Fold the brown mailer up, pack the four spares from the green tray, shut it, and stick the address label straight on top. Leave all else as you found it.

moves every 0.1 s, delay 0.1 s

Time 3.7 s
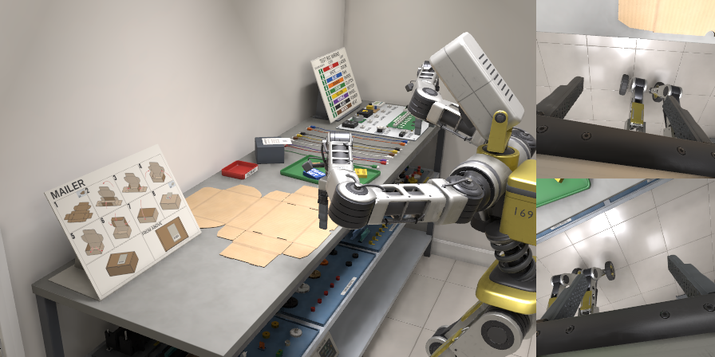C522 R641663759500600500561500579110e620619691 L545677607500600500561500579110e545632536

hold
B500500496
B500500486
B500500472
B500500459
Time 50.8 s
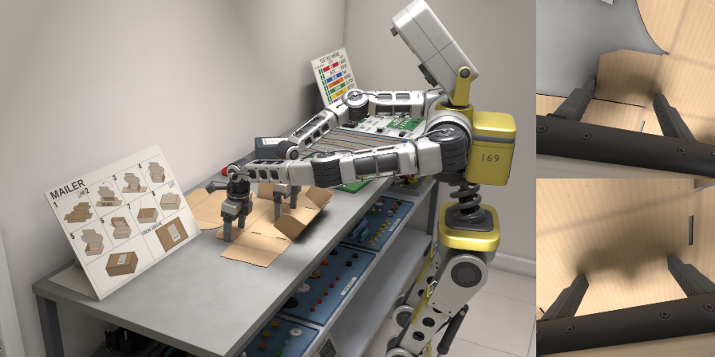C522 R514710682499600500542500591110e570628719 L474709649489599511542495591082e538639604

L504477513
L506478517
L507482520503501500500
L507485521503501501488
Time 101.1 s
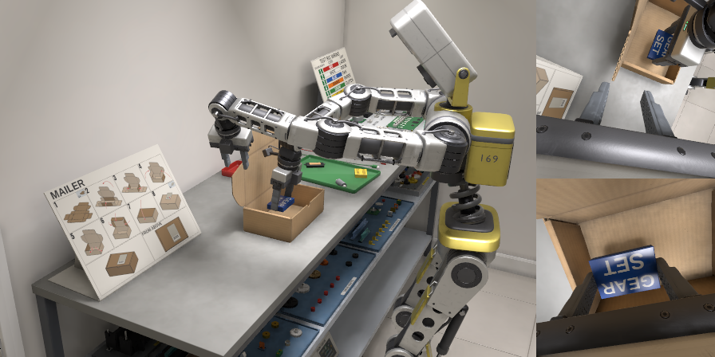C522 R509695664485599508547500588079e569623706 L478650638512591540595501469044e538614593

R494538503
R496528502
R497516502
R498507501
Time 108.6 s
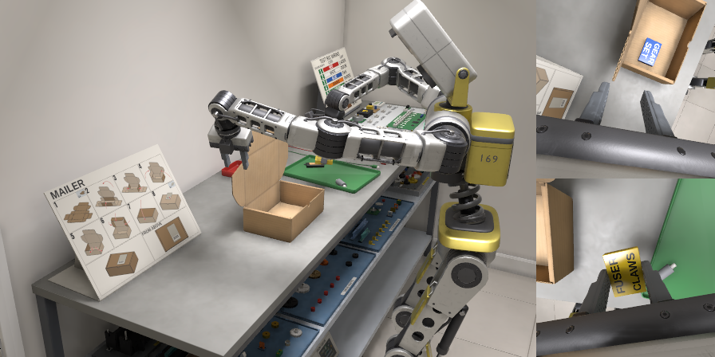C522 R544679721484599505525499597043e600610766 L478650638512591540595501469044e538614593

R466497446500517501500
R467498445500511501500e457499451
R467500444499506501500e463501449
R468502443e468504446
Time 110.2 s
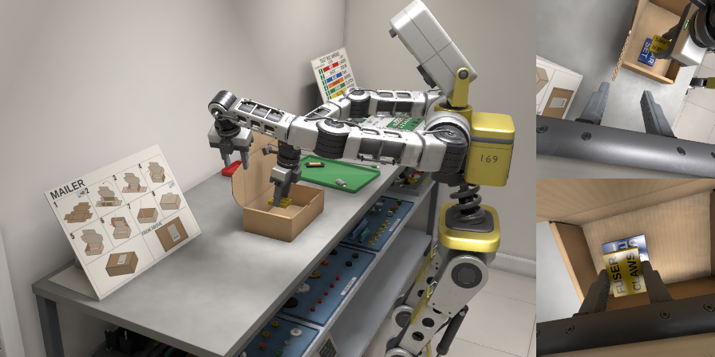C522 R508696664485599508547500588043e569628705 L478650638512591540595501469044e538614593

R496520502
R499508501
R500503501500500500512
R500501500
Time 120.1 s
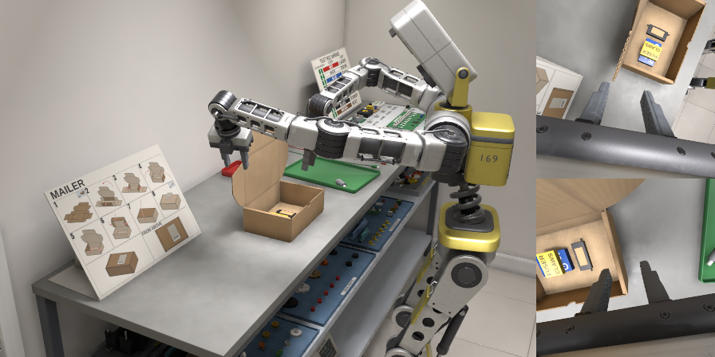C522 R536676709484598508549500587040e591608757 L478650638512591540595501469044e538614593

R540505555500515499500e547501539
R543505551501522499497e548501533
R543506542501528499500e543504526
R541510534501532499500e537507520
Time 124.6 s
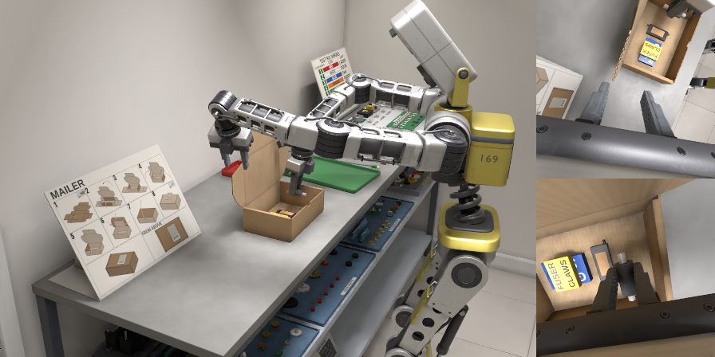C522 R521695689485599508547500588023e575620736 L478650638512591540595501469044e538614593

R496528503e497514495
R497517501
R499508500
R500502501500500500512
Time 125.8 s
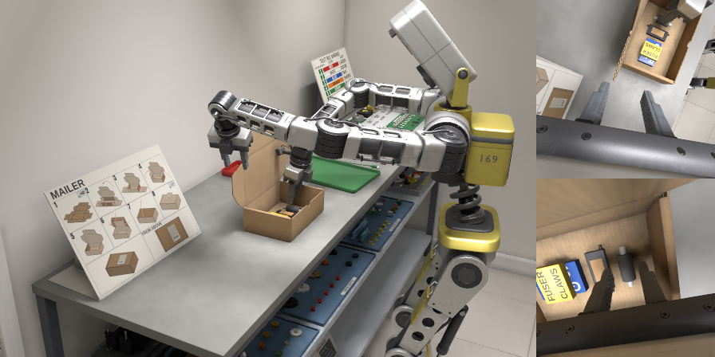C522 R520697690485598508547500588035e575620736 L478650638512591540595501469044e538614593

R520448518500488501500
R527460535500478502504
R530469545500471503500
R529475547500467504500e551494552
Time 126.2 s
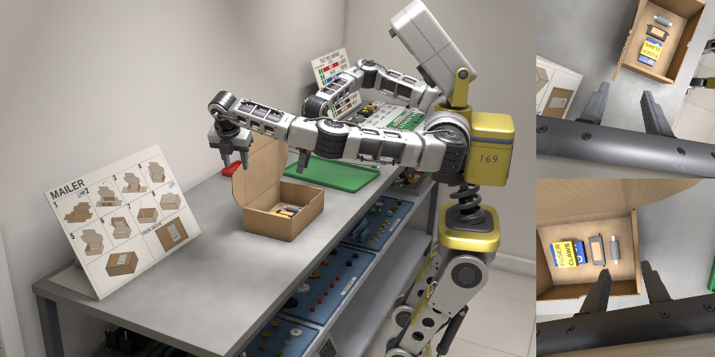C522 R530672700480598504525501597042e590606755 L478650638512591540595501469044e538614593

R521478542500467507500
R512478536498467509500
R503478530497467510500
R497479524496468511503
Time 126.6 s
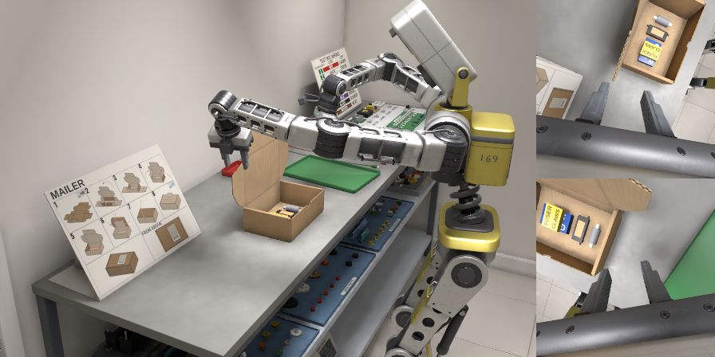C522 R538662716471595492481502598042e607607769 L478650638512591540595501469044e538614593

R490479519494469512500
R484481516494470512500
R473492511494472512500e496510500
R465502505495476511500
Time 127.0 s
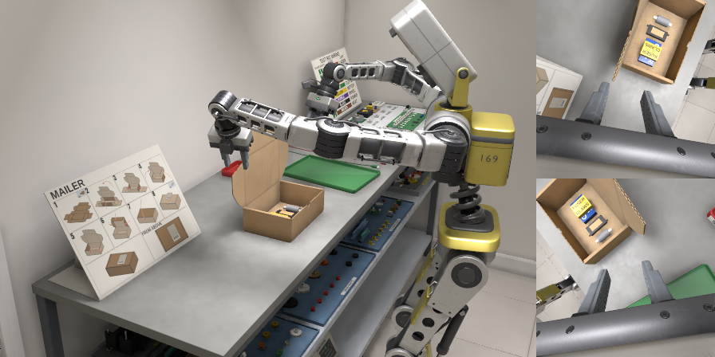C522 R534653725463587468438502578045e617613776 L478650638512591540595501469044e538614593

R476504501498486507500
R492502500
R500499500500499501500
R500500500
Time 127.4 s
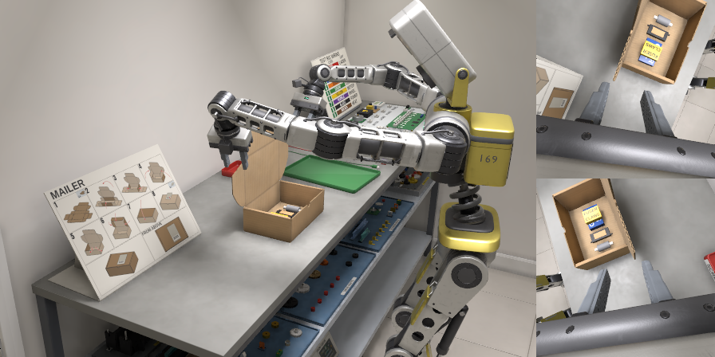C522 R524654726463582456421498562045e612616774 L478650638512591540595501469044e538614593

hold
hold
hold
R501500500
R501500499
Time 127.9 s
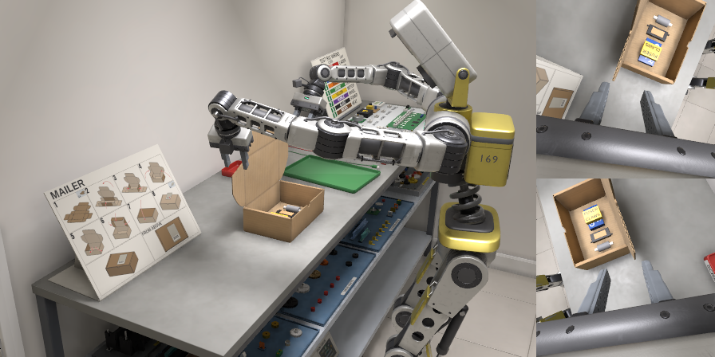C522 R524654726463582455421498561045e612617774 L478650638512591540595501469044e538614593

hold
hold
hold
R495512495500499500497 L501514508500501501497
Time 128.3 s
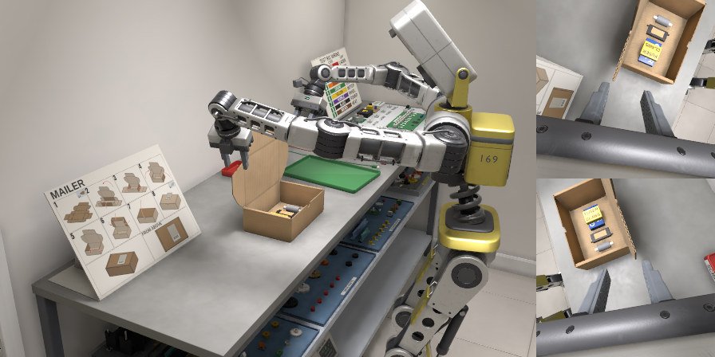C522 R525654726463582455421498561045e612617774 L478650638512591540595501469044e538614593

R489524489500498500500 L501527515500502501500
R486530487500498499500 L501532517500502500500
R488527488500498500500 L502529516500502501500
R493516493 L502517510
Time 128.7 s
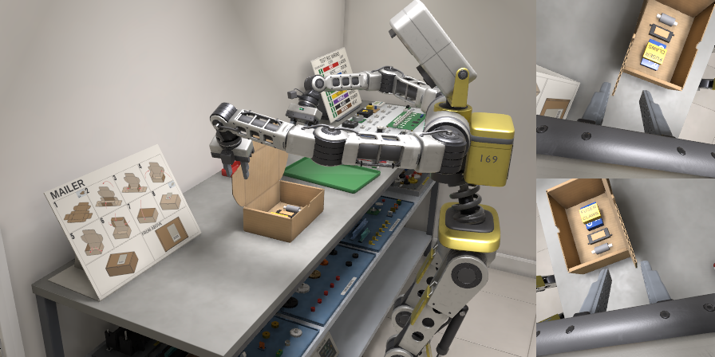C522 R520664721465582454419499559042e608620772 L479661644512591539594501467041e538619593

L500505503
hold
R500500500500500500460 L500500500500500500460
R500500500500500500460
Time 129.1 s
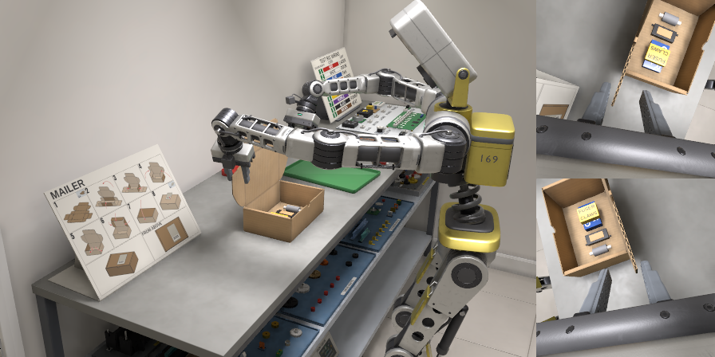C522 R519666720465582454419498559027e606622771 L479664646512591539594502466027e537621594

R500500500500500500473
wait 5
R500500501
hold
hold
R503500498500510500500e506492503 L504500498500490500500e502497479
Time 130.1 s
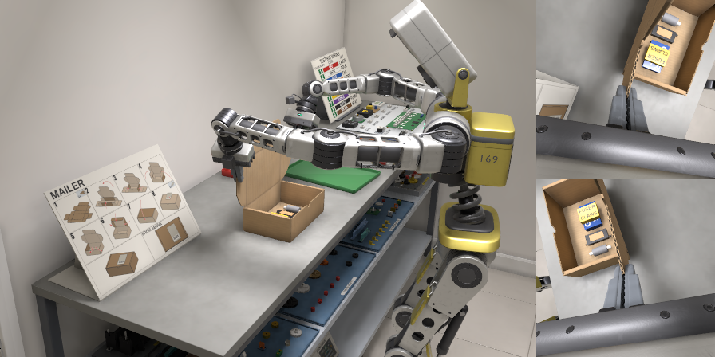C522 R519666720465582454419498558002e605622771 L479664646512591539594502466002e537621594

R507500494500520500500 L509500497500480500500
R510500490500525501500 L513501496501475501500
R511501489501527501500 L514501498501473501500
R510501488501529501500 L515501499501472501500
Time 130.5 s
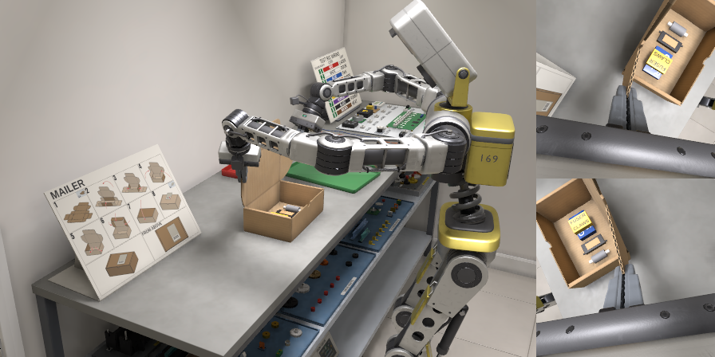C522 R522667717452581467440497580002e610617773 L483664645499591542600503495002e541621576

R508502486500530501500 L515501500502471501500
R506502485500530502500 L515502502502471501500
R505502485500530502500 L515502504502471500500e508493485
R503501485499530502500 L514502505503471500500e505490492
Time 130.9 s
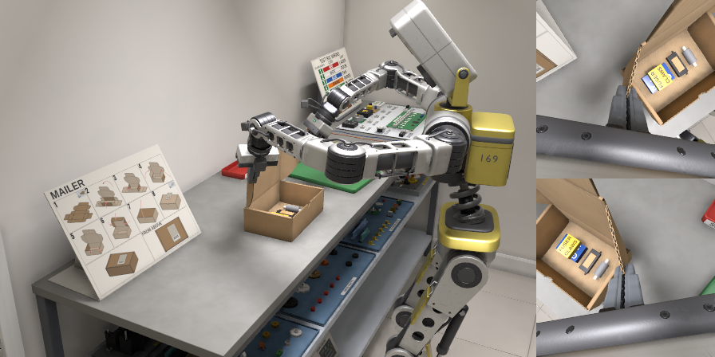C522 R526667711439579491480496598002e604613769 L490665646478589540592505539002e546619566

R501502484499529503500 L514503506503471500500
R500502484499528504500 L513503507504471501500
R500503484499527505500e466499467 L513504507505473502500
R500504485500525507500 L513505507506475503500
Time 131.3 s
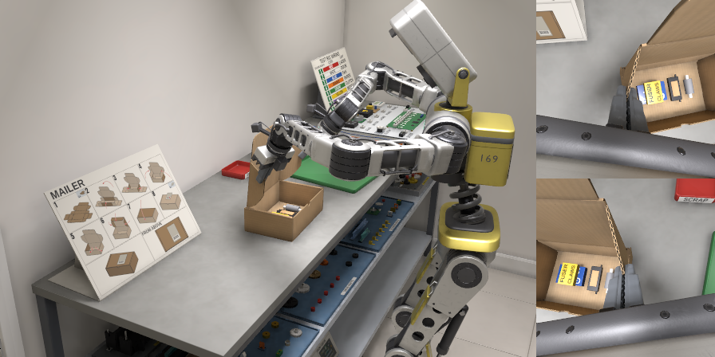C522 R526668704437575518524498597002e589613756 L496665648460586532566503575002e546617565

R502506487501522509500 L513507505507478505500
R506510489504515513500 L513511501509485510500
R509514491507508516500 L514515496510493514500
R511516493509503517500e485513476 L513518493510497516500
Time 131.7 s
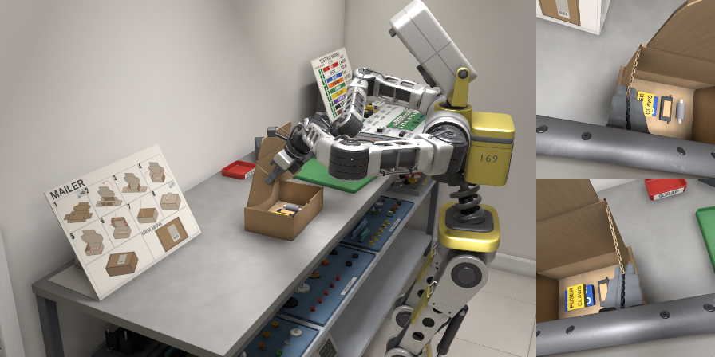C522 R527671699434565537549501587002e581616746 L500668650444578528544500590002e546619564

R510517494510501517500e486516475 L512519493509499516500
R509517495510500517500e487520473 L511520493509500516500e511526486
R508518496510500516500e488522472 L509521494509500516500e510525489
R507518497510500515500e489518468 L508521494508500515500e505515496
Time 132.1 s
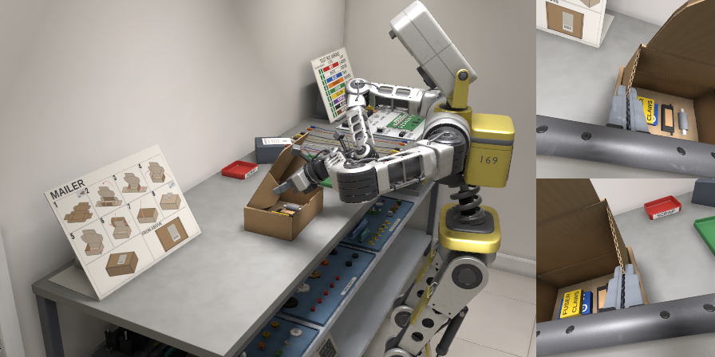C522 R532679696418535546550503586002e573626732 L506676647423551538543498590002e552633556

R506518497509499514500e488501455 L506520495506501514500e509526494
R502510499505499508500e492491464 L503513496503501507500e508521496
R500501499502500502500e497493486 L501507497e503506498
R500500501 L500504500499500498500
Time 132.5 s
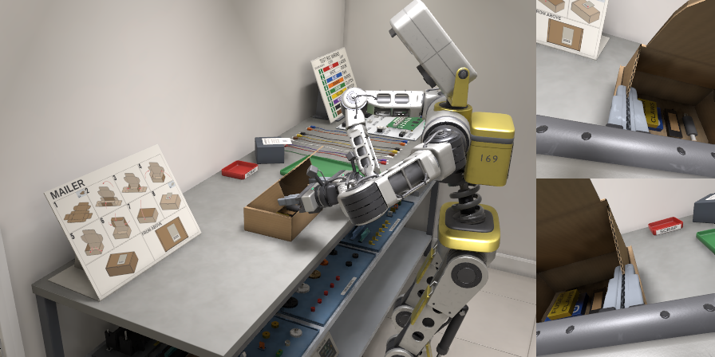C522 R534684695413515548549503587002e570625719 L509681646416532543545497589002e555639554

L500504500
hold
L500500500500500500500
hold
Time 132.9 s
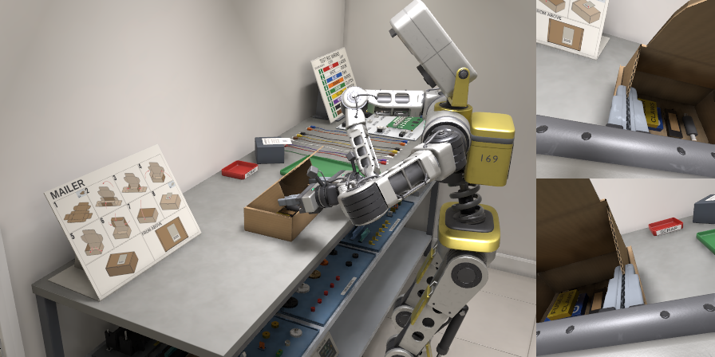C522 R534685695413515548549503587002e570625719 L509681646416533543544497590002e555640554

hold
hold
L500500500
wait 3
L500500500500500500520
hold
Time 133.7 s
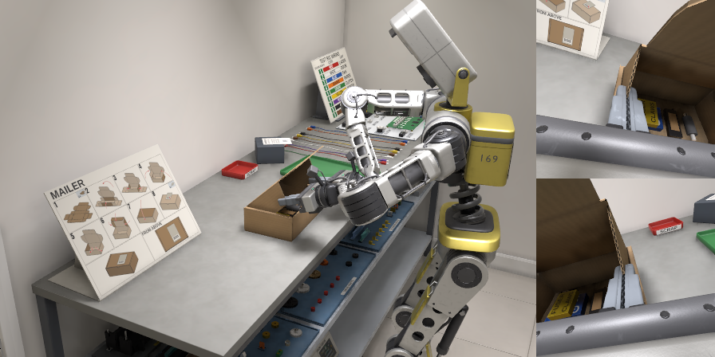C522 R534685695414516548549503587002e570625719 L509681646416533543544498590002e555639554

hold
hold
hold
L508498495499501500500
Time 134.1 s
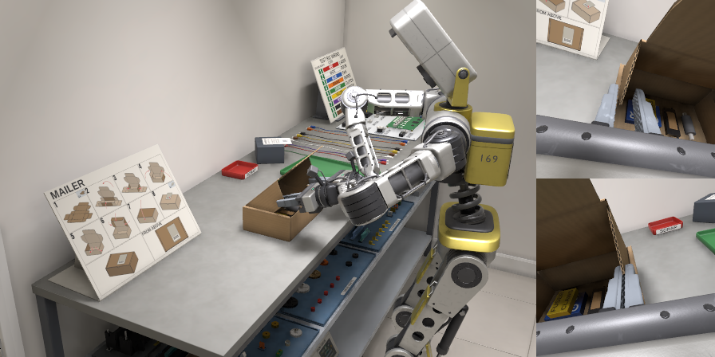C522 R534685695414517548549502587002e570625719 L509681646416533543544498590022e555640554

L519495487497502500508
L515494482494509497500
L499496482490518491500
L491495485490521489509
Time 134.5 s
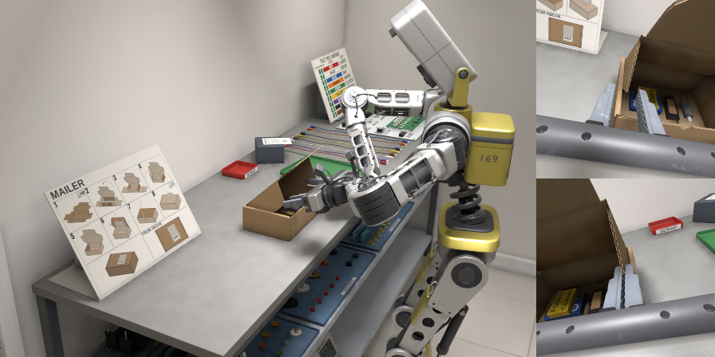C522 R534685695414516548549502587002e570625719 L513679639425543550557503582030e564633544

L492493489492517491500
L493493492493514493500
L494495493493513494500
Re499501499 L494495493493512494509e501477500
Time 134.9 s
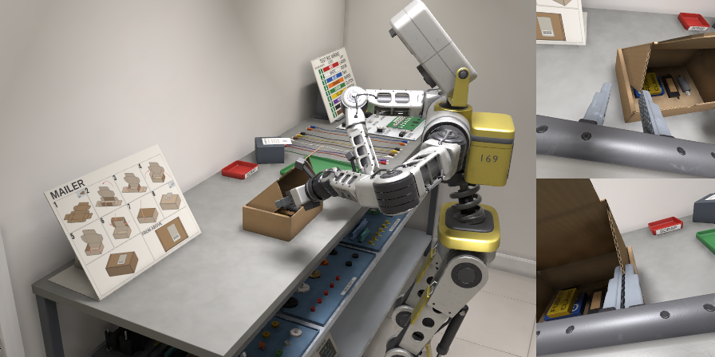C522 R534685695414516548549502587002e570625719 L510676635444557560575504566039e569624539

L494494494493511495500
L494492494493511495500
L495492494493511495500e497489504
L495491495492512495510e496496503
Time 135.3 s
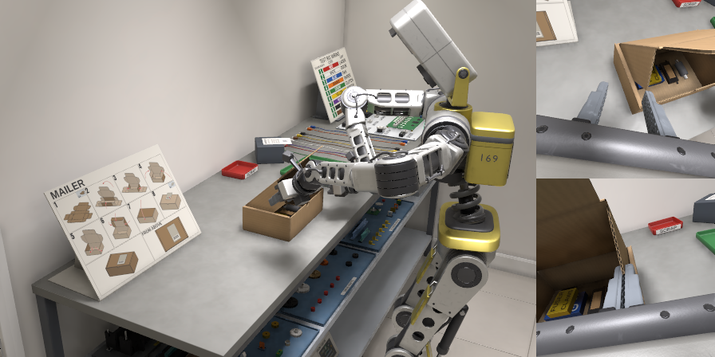C522 R534685695414516548549502587002e570625719 L507673632459567562585504553048e568616540

L494486496489517494500e489496509
L493478497484522493510e481490517
L493470500482525494500e475480527
L494465503481526497510
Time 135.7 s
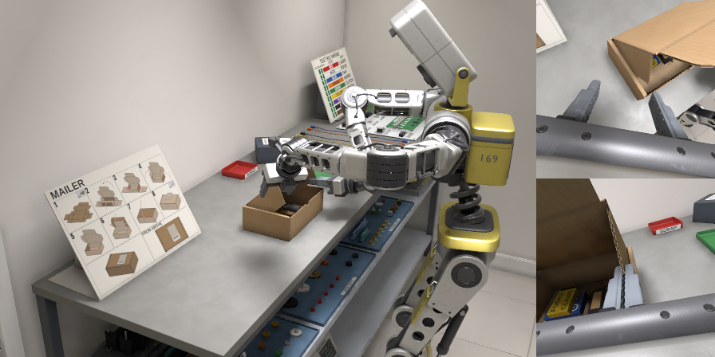C522 R534685695414516548549502587002e570625719 L505666631480581556596503528068e564614544

L496461508479525501500
L498460512478524503508
L500465523479523505500
L503475535479523506503e483469557
